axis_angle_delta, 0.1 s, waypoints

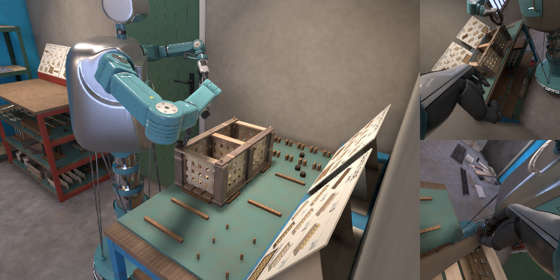R 257 -226 209, 2 4 -100, -97 25 -1, 14, tips 15 33 124, 24 60 125, 6 64 125. L 401 351 280, 0 0 -100, -24 97 0, 25, tips 17 -19 107, 17 -75 107, 6 -43 74. Base. Camera 239 -1161 655, 12 90 -43, 99 -13 2

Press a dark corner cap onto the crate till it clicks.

right position: 0.1 0.0 -1.0; rotation: -0.23 0.97 0.11 0.2; gripper: 0.0; thumb: 0.3 3.4 -1.6; index: -0.3 -1.5 -0.5; middle: -0.1 -1.9 -0.9
left position: 0.0 0.0 0.0; rotation: -0.01 1.00 -0.08 0.3; gripper: 2.5; thumb: 0.0 0.0 0.0; index: 0.0 0.0 0.0; middle: 0.0 0.0 -0.1
base: 0.0 0.0 0.0
